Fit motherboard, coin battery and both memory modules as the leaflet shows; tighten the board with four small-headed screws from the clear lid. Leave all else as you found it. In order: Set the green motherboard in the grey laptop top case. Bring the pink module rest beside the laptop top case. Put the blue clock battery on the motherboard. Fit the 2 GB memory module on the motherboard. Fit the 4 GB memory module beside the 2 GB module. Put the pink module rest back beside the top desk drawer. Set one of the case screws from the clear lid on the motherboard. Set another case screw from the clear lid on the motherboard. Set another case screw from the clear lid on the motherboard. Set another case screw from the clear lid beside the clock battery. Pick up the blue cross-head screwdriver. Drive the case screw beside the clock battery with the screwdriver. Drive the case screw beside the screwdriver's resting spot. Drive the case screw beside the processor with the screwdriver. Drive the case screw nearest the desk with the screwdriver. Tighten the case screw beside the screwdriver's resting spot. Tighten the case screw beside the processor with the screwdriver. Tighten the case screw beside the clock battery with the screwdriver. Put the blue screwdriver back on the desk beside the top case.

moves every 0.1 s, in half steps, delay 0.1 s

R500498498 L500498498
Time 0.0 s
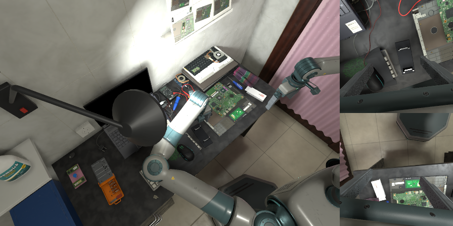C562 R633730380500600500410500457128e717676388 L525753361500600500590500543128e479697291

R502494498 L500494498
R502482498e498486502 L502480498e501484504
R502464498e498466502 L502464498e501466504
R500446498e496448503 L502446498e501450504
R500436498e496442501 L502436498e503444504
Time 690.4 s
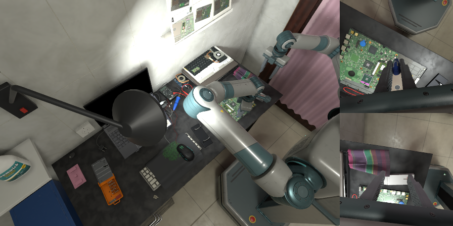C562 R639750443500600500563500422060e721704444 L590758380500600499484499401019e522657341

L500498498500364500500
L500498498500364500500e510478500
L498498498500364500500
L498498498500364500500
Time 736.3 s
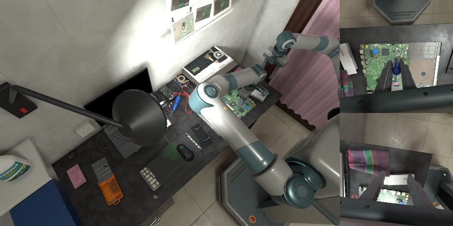C562 R640750443500600500563500422060e721705444 L593752394500600499434499424019e528659346

L509488529500406500500e527482516
L509490527500406500500e527484516
L509488527500408500500e527484514
L509490529502408500500e529482513
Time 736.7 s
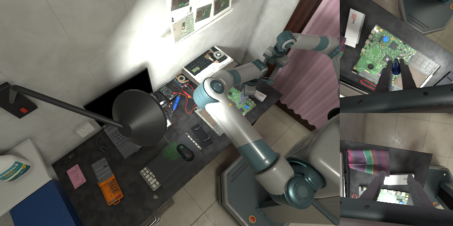C562 R640750443500600500563500422060e721704444 L595750400500600499488499401019e532656349

L509490529502408500500e529482513
L509490529500406500500e529486515
L511492529500406500500e531488517
L509496529500406500500e533488517
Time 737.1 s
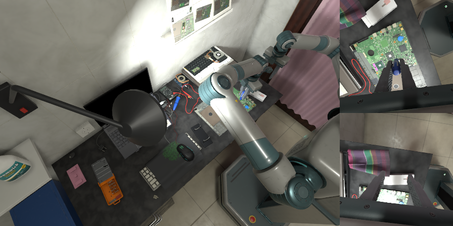C562 R640750443500600500563500422060e721704444 L597749405500600500544499410019e538652351

L509500527502408500500e533488517
L509500527502408500500e535488516
L509500527502408500500e537486516
L509500529500406500500
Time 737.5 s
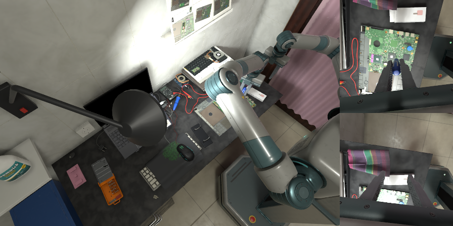C562 R640750443500600500563500422060e721704444 L599749411501600500586499449019e543649354

L509498529500406500500
L509500529500408500500
L509500529502408500500e542490517
L509500529502408500500e545488517
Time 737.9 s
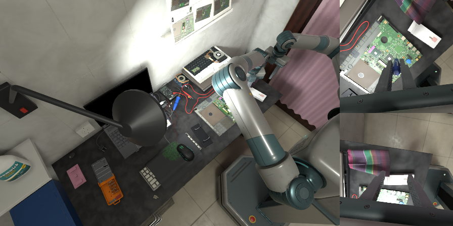C562 R640750443500600500563500422060e721704444 L600749416501600500600499506019e550647356

L509498529502406502500e540498518
L509500529502406500500e528516520
L509500527500406500500e519524519
L509500527502408500500e515528518
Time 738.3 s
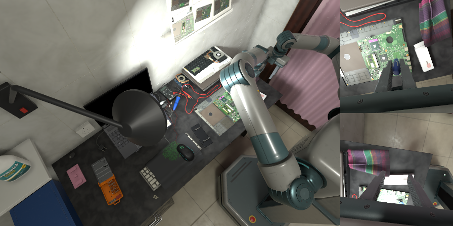C562 R640750443500600500563500422060e721704444 L602750422500600500580500560019e557646359

L509500527502408500500e518528519
L509500529502408500500e518530519
L509500529500408500500e513536518
L509500527500412500500e516536520
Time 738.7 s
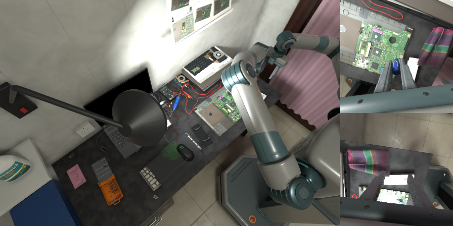C562 R639750443500600500563500422060e721705444 L603750428500600501534499594019e559650362

L508500521502426500500
L505500515502444500500
L503498508502466500500
hold
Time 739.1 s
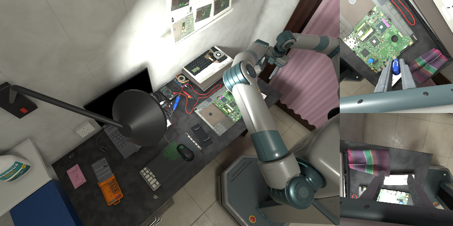C562 R639750443500600500563500422060e721704444 L605750432500600500486500599019e562653364

hold
hold
L499502496
L499508496
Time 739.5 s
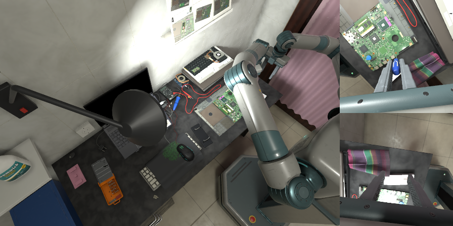C562 R640750443500600500563500422060e721704444 L605751433500600501480499598019e562653364

L499518496498500500500
L499524496
L499526496
L499522496e497526507
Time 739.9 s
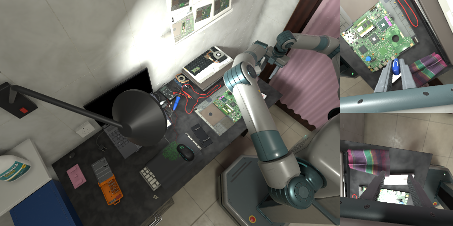C562 R640750443500600500563500422060e721704444 L605754433500600500480500598019e563655365

L499514496e493528505
L497508496e493526505
Le495522505
hold
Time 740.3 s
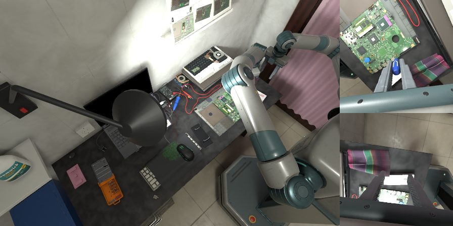C562 R640750443500600500563500422060e721705444 L605757433500600500480500598019e561659365

hold
hold
L502498498
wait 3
L500500498
L499502496
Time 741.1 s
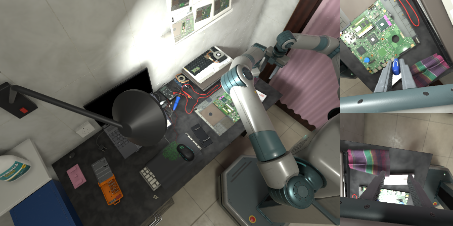C562 R640750443500600500563500422060e721704444 L605757433500600500480500598019e561660366

L499502496
hold
hold
hold
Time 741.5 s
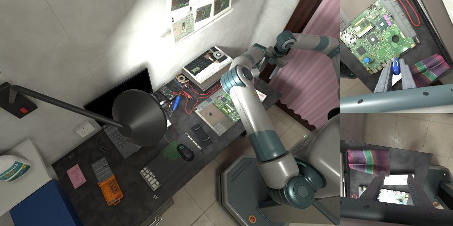C562 R640750443500600500563500422060e721704444 L605758433500600500480500598019e561660366

L499500496
L499502496500508500500
L499502496500548500500
L500504498500594500500e493530505
L500502498500626500500
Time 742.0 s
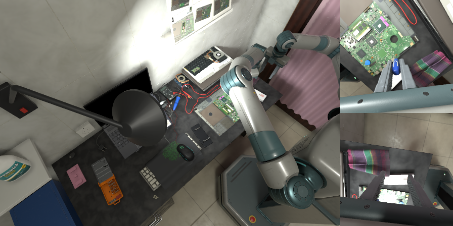C562 R640750443500600500563500422060e721704444 L605758433500600500496500600019e560661366

L500502498500636500500e489534504
L500502498500638500500
L502502500500640500500e492532503
L502502500498640500500
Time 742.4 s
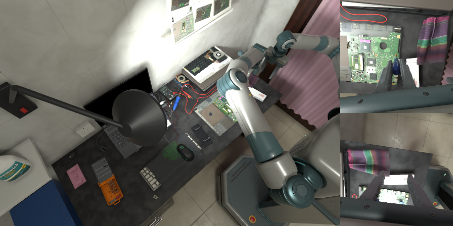C562 R639750443500600500563500422060e721704444 L605758433500600501571500570019e558666366

L502502498500640500500e497528505
L502502498500640500500
L502502498500640498500
L502502498500640500500e496528503
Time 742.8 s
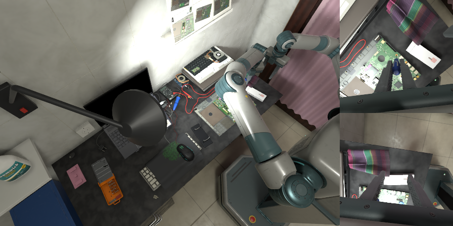C562 R640750443500600500563500422060e721704444 L605758433500600500600500491019e556670366

L502502498500640498500
L501502496500640498500e496522501
L501502496500640498500
L501502496500640498500e496518499
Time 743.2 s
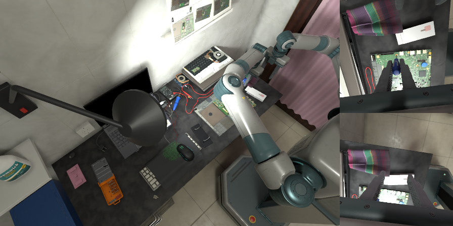C562 R640750443500600500563500422060e721704444 L606758433500600500557500418019e555674366

L501502494500640500500
L501502494500640498500
L499502494500640498500e496524501
L499502494500640498500
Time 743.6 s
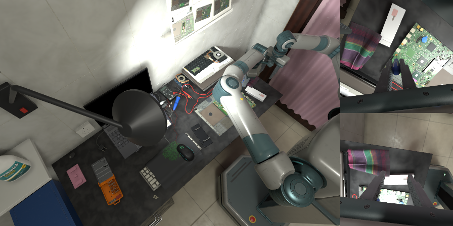C562 R640750443500600500563500422060e721704444 L606758433500600500474500403019e554676366

L499502494500640498500e496516499
L499502496500638498500
L499502496500636498500e503516504
L499502496500634498500
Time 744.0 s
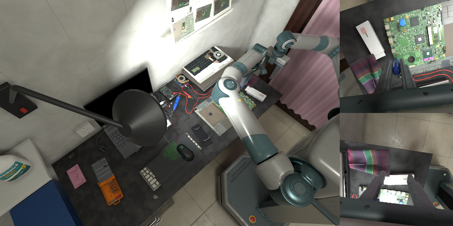C562 R639750443500600500563500422060e721704444 L605758432500600500410500456019e553679366

L499502496500630500500e500514500
L499502496500596500500
L499502496500552498500
hold
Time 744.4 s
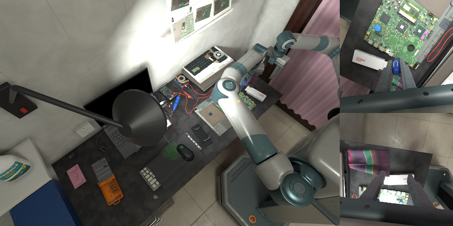C562 R640750443500600500563500422060e721704444 L605758432499600500403499525019e553680366

hold
hold
L502500498500452500500
L504498497500406500500e506492501
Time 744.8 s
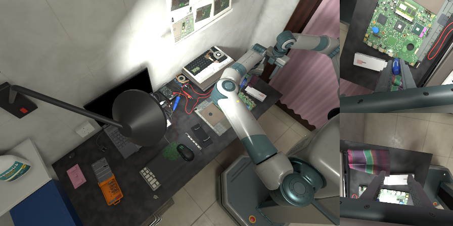C562 R639750443500600500563500422060e721704444 L605758432500600500404500527019e552681366

L504498497500372500500
L504498497500366500500
L502498498500364500500e506490501
L502498498500364500500
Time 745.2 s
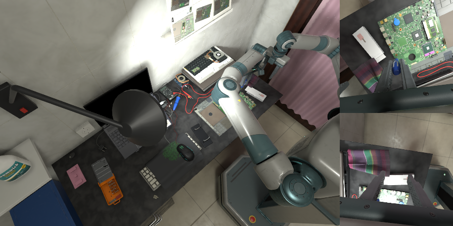C562 R640750443500600500563500422060e721705444 L606758432500600500412500453019e553679366

L502498498500364500500
L502498500500364500500e509492503
L500498500500364500500
L500498500500364500500
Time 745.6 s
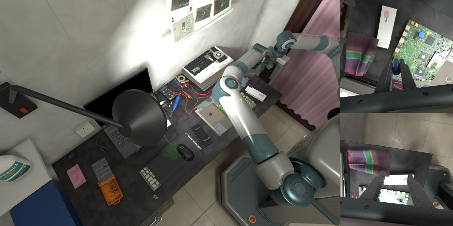C562 R639750443500600500563500422060e721705444 L606758433500600500477500403019e554677366

L500498498500364500500e506490501
L500498498500364500500
L498498498500364500500e511482502
L498498498500364500500
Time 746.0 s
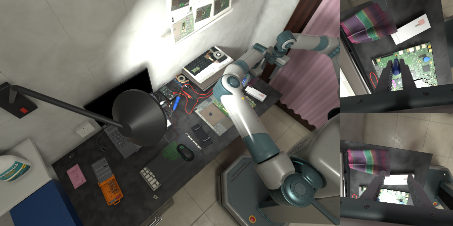C562 R639750443500600500563500422060e721704444 L606758433500600500558500419019e555675366

L498498498500366500500
L498498498500366500500e511486502
L497498496500364500500
L497498496500364502500
